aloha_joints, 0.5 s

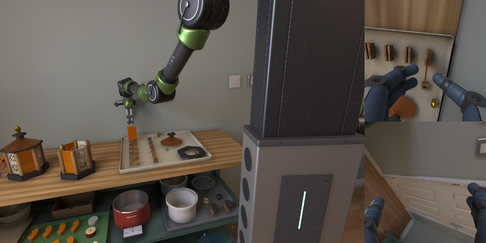R joints 6 -15 138 0 -105 0, 476 -258 247, 84 -8 -54, 53 -5 84, 126, tips 0 -75 146, 12 74 147, -12 74 147. L joints 41 37 60 16 -65 152, 592 627 144, -7 -2 -100, 96 26 -8, 22, tips 0 20 145, 12 -19 147, -12 -19 147. Torso joints 751. Base. Camera -594 288 487, 96 1 -29, 0 -100 -3
[0.708, 0.654, 1.043, 0.286, -1.137, 2.649, 0.18, 0.000, 0.020, 0.145, 0.012, -0.019, 0.147, -0.012, -0.019, 0.147, 0.097, -0.269, 2.416, 0.002, -1.838, 0.002, 1.00, 0.000, -0.075, 0.146, 0.012, 0.074, 0.147, -0.012, 0.074, 0.147, 0.751, 0.000, 0.000, 0.000]

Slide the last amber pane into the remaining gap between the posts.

[0.705, 0.651, 0.986, 0.289, -1.075, 2.638, 0.12, 0.000, 0.015, 0.144, 0.012, -0.016, 0.146, -0.012, -0.016, 0.146, 0.097, -0.268, 2.416, 0.002, -1.838, 0.002, 1.00, 0.000, -0.075, 0.146, 0.012, 0.074, 0.147, -0.012, 0.074, 0.147, 0.751, 0.000, 0.000, 0.000]
